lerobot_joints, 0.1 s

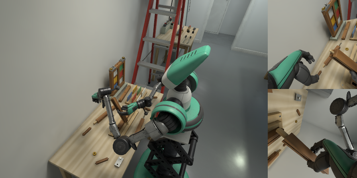R joints 54 37 -89 130 -24 -50 1, 409 78 217, 95 10 -28, -8 99 7, 22, tips 15 27 124, 24 64 126, 6 64 125, -10 43 56, -22 42 51. L joints 49 34 -23 111 52 -95 10, 518 157 300, 0 0 -100, -87 49 0, 47, tips 15 -16 124, 24 -77 125, 6 -78 125, -10 -40 66, -21 -39 60. Torso joints 285. Base. Camera -33 886 1158, 30 -72 -62, -90 -43 5
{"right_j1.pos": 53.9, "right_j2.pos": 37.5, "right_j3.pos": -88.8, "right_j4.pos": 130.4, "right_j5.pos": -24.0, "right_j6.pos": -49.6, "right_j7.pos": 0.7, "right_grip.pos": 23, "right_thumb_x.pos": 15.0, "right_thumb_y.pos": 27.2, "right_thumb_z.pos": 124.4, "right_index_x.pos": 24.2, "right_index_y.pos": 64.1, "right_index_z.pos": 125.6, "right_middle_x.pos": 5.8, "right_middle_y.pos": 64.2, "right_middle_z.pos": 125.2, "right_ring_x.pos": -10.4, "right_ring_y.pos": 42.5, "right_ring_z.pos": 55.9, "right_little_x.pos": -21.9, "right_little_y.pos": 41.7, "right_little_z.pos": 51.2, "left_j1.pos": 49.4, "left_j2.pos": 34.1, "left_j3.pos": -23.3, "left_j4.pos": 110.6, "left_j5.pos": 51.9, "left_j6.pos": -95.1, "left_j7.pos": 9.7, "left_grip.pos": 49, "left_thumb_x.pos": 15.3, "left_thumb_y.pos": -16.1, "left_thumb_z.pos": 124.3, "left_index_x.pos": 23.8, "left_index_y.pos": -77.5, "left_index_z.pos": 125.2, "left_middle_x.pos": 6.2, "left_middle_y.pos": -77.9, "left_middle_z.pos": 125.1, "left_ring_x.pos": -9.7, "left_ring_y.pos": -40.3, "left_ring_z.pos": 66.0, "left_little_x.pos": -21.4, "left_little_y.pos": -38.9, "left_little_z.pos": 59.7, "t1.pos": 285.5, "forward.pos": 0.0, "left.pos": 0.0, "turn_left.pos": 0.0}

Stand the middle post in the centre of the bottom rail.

{"right_j1.pos": 50.0, "right_j2.pos": 41.9, "right_j3.pos": -89.0, "right_j4.pos": 131.7, "right_j5.pos": -38.7, "right_j6.pos": -47.3, "right_j7.pos": 2.7, "right_grip.pos": 8, "right_thumb_x.pos": 16.8, "right_thumb_y.pos": 47.8, "right_thumb_z.pos": 118.4, "right_index_x.pos": 21.8, "right_index_y.pos": 52.5, "right_index_z.pos": 122.7, "right_middle_x.pos": 5.5, "right_middle_y.pos": 55.9, "right_middle_z.pos": 122.0, "right_ring_x.pos": -10.1, "right_ring_y.pos": 42.5, "right_ring_z.pos": 55.8, "right_little_x.pos": -21.3, "right_little_y.pos": 41.3, "right_little_z.pos": 52.0, "left_j1.pos": 49.4, "left_j2.pos": 34.1, "left_j3.pos": -23.3, "left_j4.pos": 110.6, "left_j5.pos": 51.8, "left_j6.pos": -95.1, "left_j7.pos": 9.7, "left_grip.pos": 48, "left_thumb_x.pos": 14.9, "left_thumb_y.pos": -16.8, "left_thumb_z.pos": 124.4, "left_index_x.pos": 23.8, "left_index_y.pos": -77.6, "left_index_z.pos": 125.2, "left_middle_x.pos": 6.3, "left_middle_y.pos": -78.3, "left_middle_z.pos": 125.1, "left_ring_x.pos": -9.7, "left_ring_y.pos": -40.3, "left_ring_z.pos": 66.0, "left_little_x.pos": -21.2, "left_little_y.pos": -39.0, "left_little_z.pos": 59.8, "t1.pos": 285.6, "forward.pos": 0.1, "left.pos": 0.0, "turn_left.pos": 0.0}
